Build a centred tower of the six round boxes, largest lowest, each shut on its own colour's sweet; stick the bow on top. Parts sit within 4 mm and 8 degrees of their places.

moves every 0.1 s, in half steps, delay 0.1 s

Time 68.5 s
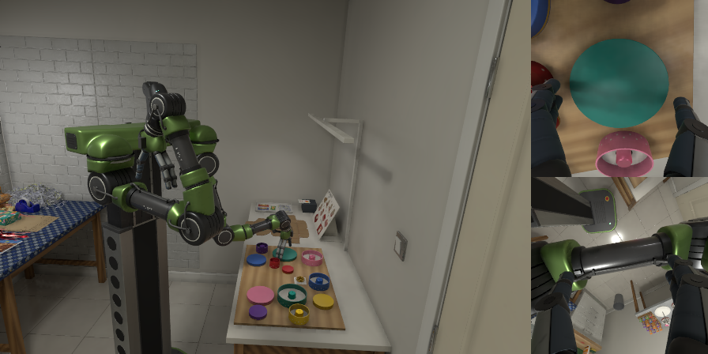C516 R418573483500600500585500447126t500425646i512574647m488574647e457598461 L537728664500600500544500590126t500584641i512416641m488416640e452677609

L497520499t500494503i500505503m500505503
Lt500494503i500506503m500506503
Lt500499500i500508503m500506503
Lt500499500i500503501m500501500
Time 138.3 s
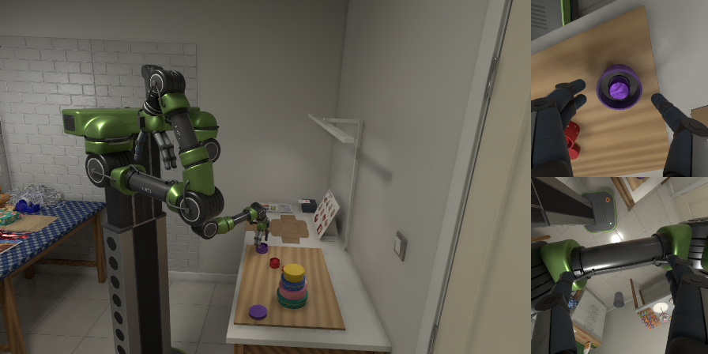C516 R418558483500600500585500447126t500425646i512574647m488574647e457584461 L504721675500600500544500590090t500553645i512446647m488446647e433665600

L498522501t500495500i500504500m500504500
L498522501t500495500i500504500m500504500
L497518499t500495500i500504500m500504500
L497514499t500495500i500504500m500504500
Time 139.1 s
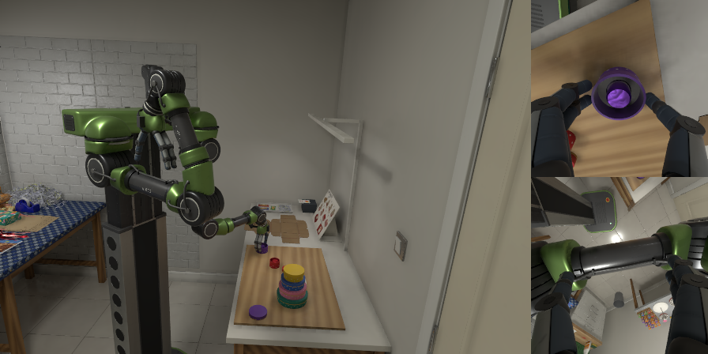C516 R418558483500600500585500447126t500425646i512574647m488574647e457584461 L504727676500600500544500590070t500542645i512455647m488455647e434665601

Lt500501500i500505500m500505500
Li500505500m500500499
Lt500497500i500500499m500501500
L497498499t500492499i500501500m500502500
L497494499t500489499i500504500m500506500
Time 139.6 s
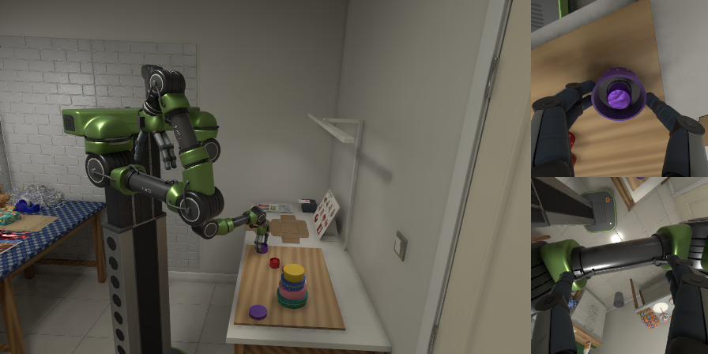C516 R418558483500600500585500447126t500425646i512574647m488574647e457584461 L504727676500600500544500590067t500543646i512459647m488458646e434665601

L499488496i500506500m500507500
L503476484500502500500t500491499i500508499m500509499
L509464467500506500500i500509499
L519450440500510500500i500508499m500509499
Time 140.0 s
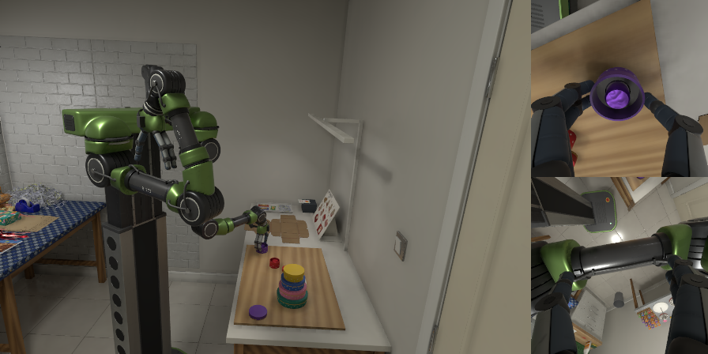C516 R418558483500600500585500447126t500425646i512574647m488574647e457584461 L504726675500600500544500590064t500539645i512458647m488458647e433665600

L526440414500516500500
L536432387500518500500
L542426368500520500500
L545424354499520498500
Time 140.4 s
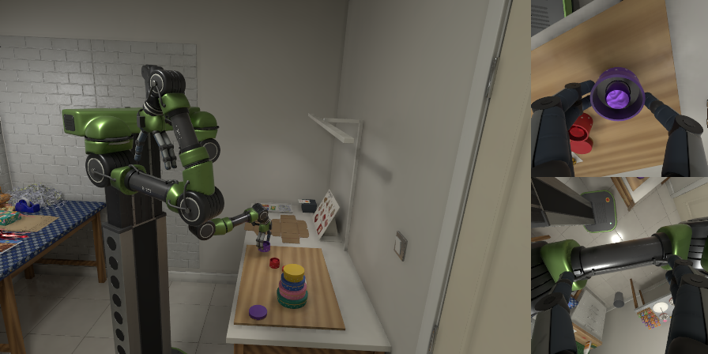C516 R418558483500600500585500447126t500425646i512574647m488574647e457584461 L508718664500600500550500587064t500539645i512459647m488458647e430665597

L547422349499520498500
L549424346497520499500
L548426344497520499500
L550428344498520501500
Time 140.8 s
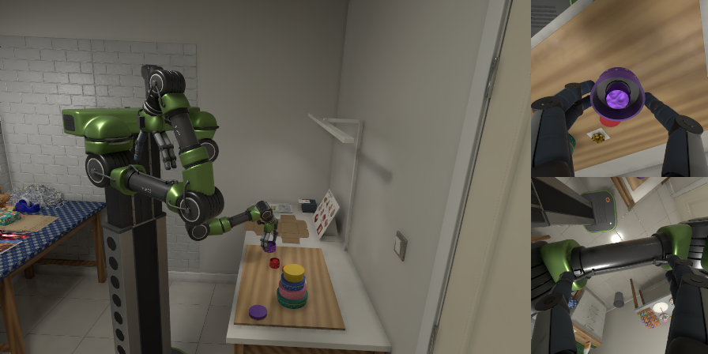C516 R418558483500600500585500447126t500425646i512574647m488574647e457584461 L515707642501600501559499581064t500539645i512459647m488458647e425665596

L550430344498520501500
L552430343498520501500
L551432341497520499500
L550434339497520499500
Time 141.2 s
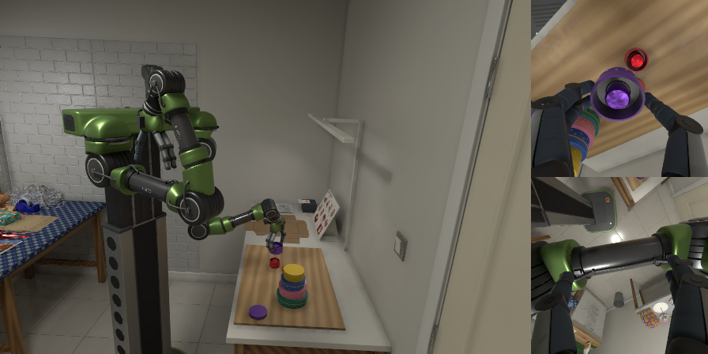C516 R418558483500600500585500448126t500425646i512574647m488574647e457583461 L523696619500600501567499575064t500539645i512459647m488458647e428665599

L550438339497520499500
L552442339498520501500
L552446339498520501500
L550454346498520501500
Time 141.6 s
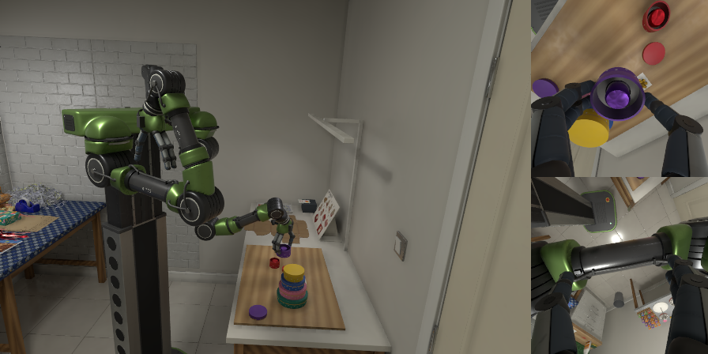C516 R418558483500600500585500448126t500425646i512574647m488574647e457583461 L531687595501600500574499567064t500539645i512459647m488458647e439665598

L544468357498520501500
L534488383497518499500
L526508412497514499500
L514520446
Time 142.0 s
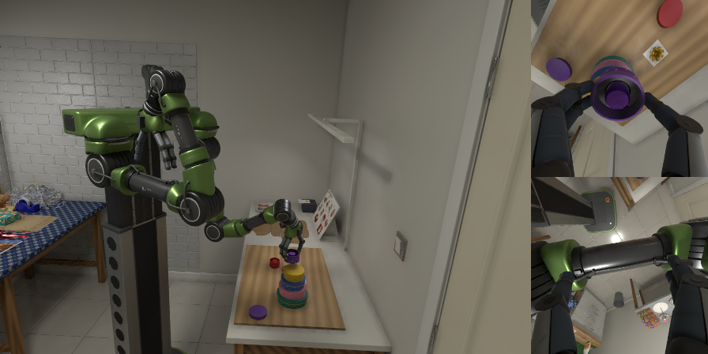C516 R418558483500600500585500447126t500425646i512574647m488574647e457583461 L539681572501600500581499559064t500539645i512459647m488458647e451663591

L507524472
hold
hold
hold
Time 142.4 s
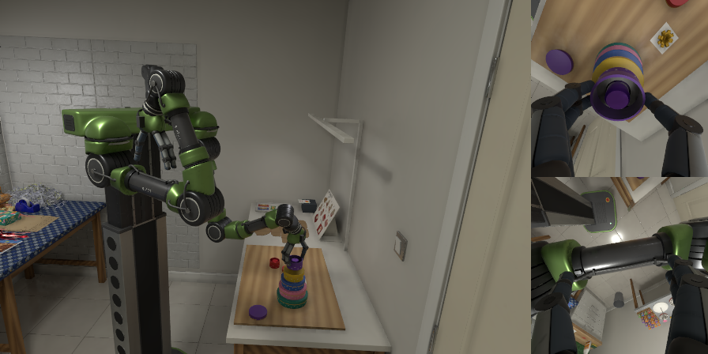C516 R418558483500600500585500448126t500425646i512574647m488574647e457583461 L541684566501600499583500556064t500539645i512459647m488458647e453662590

L498500501
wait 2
L499508503
L499516503
L499518503
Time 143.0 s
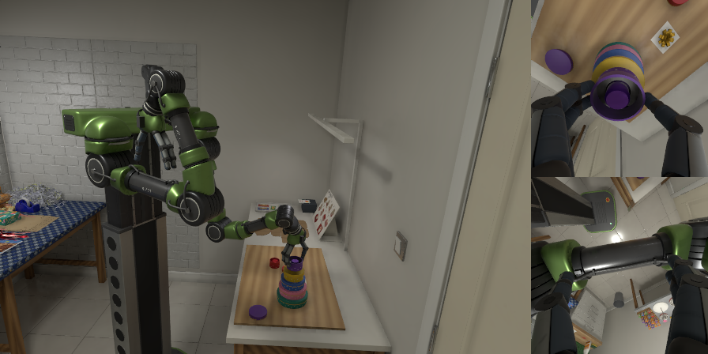C516 R418558483500600500585500447126t500425646i512574647m488574647e457583461 L541685565501600499583500556064t500539645i512459647m488458647e453662590

L498516501
hold
hold
hold
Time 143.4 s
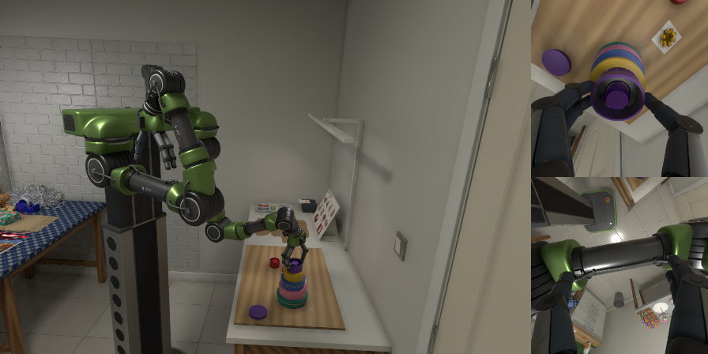C516 R418558483500600500585500447126t500425646i512574647m488574647e457583461 L541688566501600499583500556064t500539645i512459647m488458647e452662590

L496500501
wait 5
Lt500492499i500506500m500507500
Lt500497500i500502500m500503500
Lt500501500i500499500m500499500
Lt500502500i500498500m500498500
Lt500503500i500497500m500497500
Lt500504500i500496500m500496500
Lt500511500i500490500m500490500
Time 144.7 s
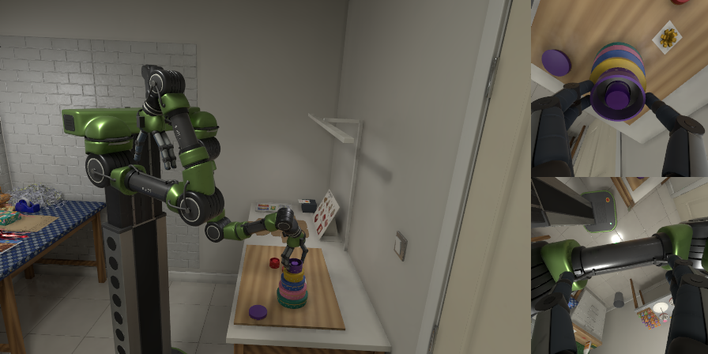C516 R418558483500600500585500447126t500425646i512574647m488574647e457583461 L541688566501600499583500556068t500542645i512457647m488456647e452662590

Lt500514500i500488500m500488500
Lm500491500
hold
hold
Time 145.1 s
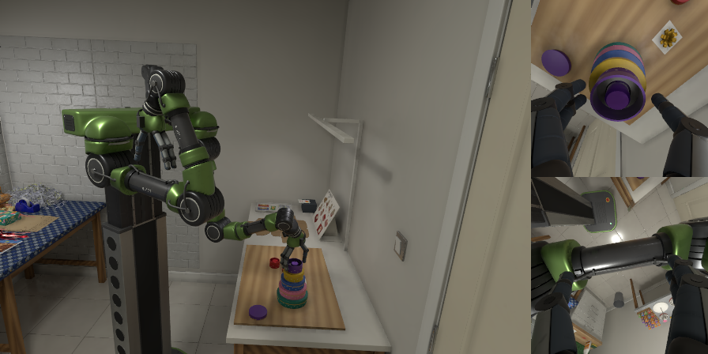C516 R418558483500600500585500447126t500425646i512574647m488574647e457583461 L541688566501600499583500556093t500556646i512445647m488445647e452662590

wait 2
L498496501
L498492501
L498476501
L496456499
L478436487
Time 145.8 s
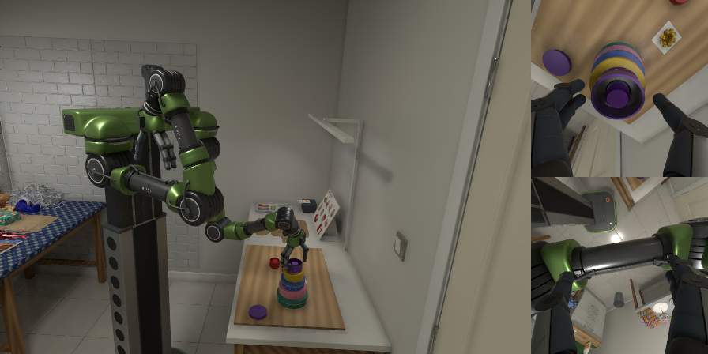C516 R418558483500600500585500447126t500425646i512574647m488574647e457583461 L541687566501600499583500556095t500557646i512444647m488444647e452662590

L455424470
L423436445
L396462425501500502500
L379500414
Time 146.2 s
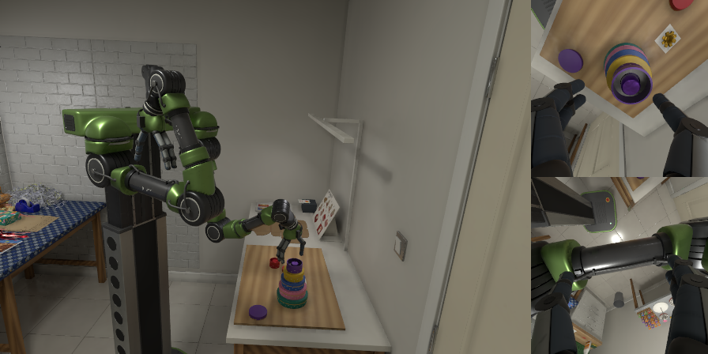C516 R418558483500600500585500447126t500425646i512574647m488574647e457583461 L534677561501600499583499556095t500557646i512444647m488444647e452662588

L374532412
L380566416
L390592425
L407616436
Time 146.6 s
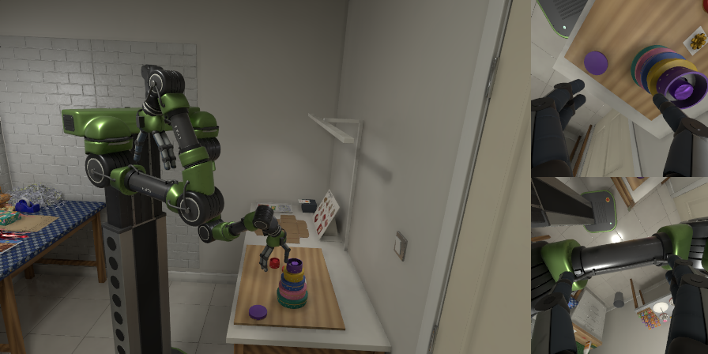C516 R417558483500600500585500447126t500425646i512574647m488574647e457583461 L516682547501600500583499556095t500557646i512444647m488444647e444664589

L421632448
L441640462
L456640473
L473626484
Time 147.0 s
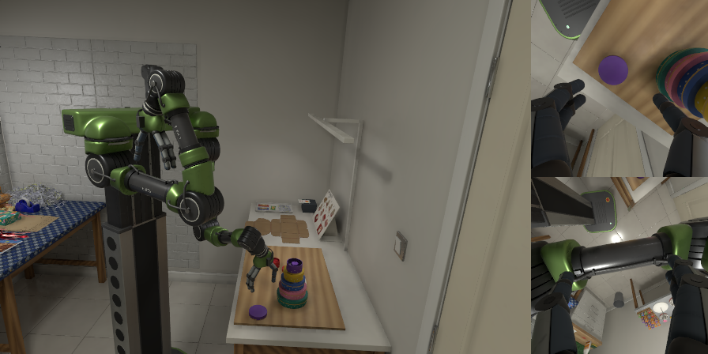C516 R417558483500600500585500448126t500425646i512574647m488574647e457583461 L505701539501600500583499556095t500557646i512444647m488444647e436665594

L482606492
L490578497
L494554500
L496532501500500500500
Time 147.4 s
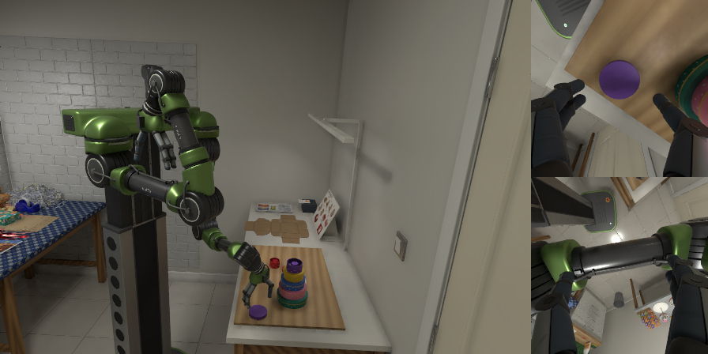C516 R418558483500600500585500447126t500425646i512574647m488574647e457583461 L502717537501600500583500556095t500557646i512444647m488444647e434665596

hold
hold
hold
hold
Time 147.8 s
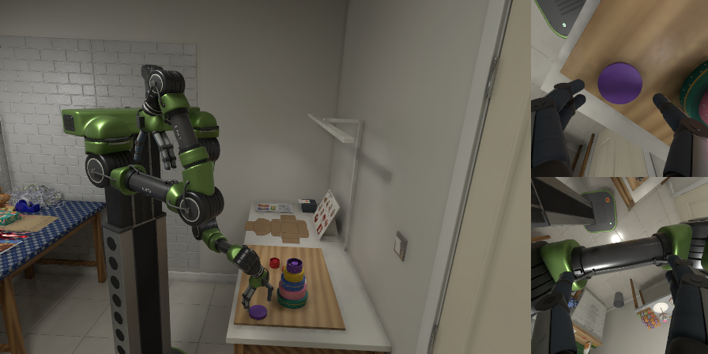C516 R418558483500600500585500447126t500425646i512574647m488574647e457583461 L502720537501600500583500556095t500557646i512444647m488444647e434665596

L501516502t500498500i500502500m500502500
L501534502t500495500i500505500m500505500
L501550502
L501554502t500495500i500505500m500505500
L499546503t500495500i500505500m500505500
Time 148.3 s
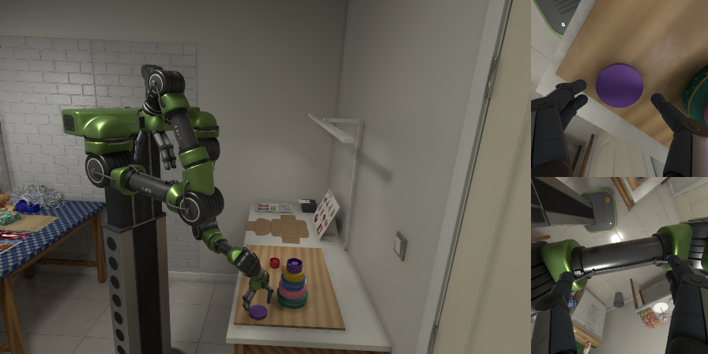C516 R418558483500600500585500447126t500425646i512574647m488574647e457583461 L502724537500600500583500556088t500553645i512448647m488448647e434665596

L499534503t500495500i500505500m500505500
Lt500495500i500505500m500505500
Lt500495500i500505500m500505500
Lt500495500i500505500m500505500
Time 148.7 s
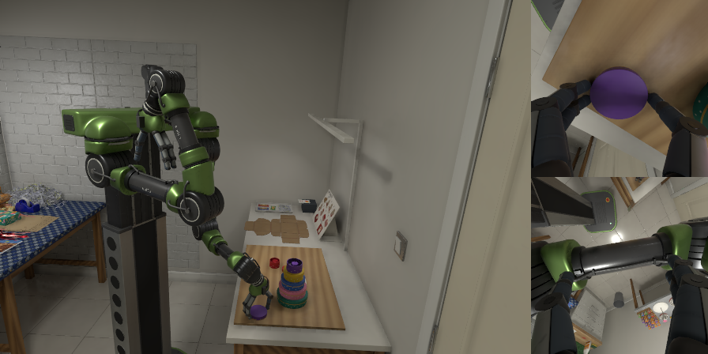C516 R418558483500600500585500447126t500425646i512574647m488574647e457583461 L502730538500600500583500556077t500548645i512453647m488453647e435665596

Lt500499500i500505500m500501500
Lt500498500i500501500m500501500
Lt500494500i500503500m500504500
Lt500490500i500506500m500507500
L498494501t500490499i500507500
L500488500t500490499i500508500m500508500
L500468500
